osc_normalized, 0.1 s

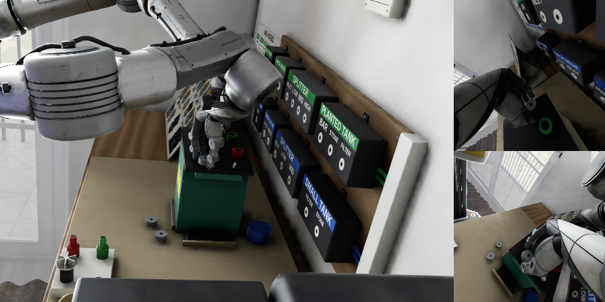R 639 -92 222, 0 0 -100, -35 94 0, 30, tips 15 27 135, 26 74 135, 7 74 135, -11 43 72. L 704 99 224, 0 0 -100, 1 -100 0, 30, tips 15 -27 134, 25 -74 135, 7 -73 135, -11 -43 71. Base. Camera 516 -941 623, 18 90 -40, 98 -13 14

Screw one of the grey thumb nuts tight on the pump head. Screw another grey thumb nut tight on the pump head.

[0.001, -0.004, 0.007, -0.013, 0.003, -0.014, 0.47, 0.006, 0.018, -0.006, 0.000, -0.006, 0.000, 0.000, -0.006, 0.000, 0.000, 0.000, 0.000, 0.004, 0.003, 0.000, 0.000, 0.000, 0.000, 0.45, 0.000, 0.000, 0.000, 0.000, 0.000, 0.000, 0.000, 0.012, 0.000, 0.000, 0.000, 0.000, 0.000, 0.000, 0.000]
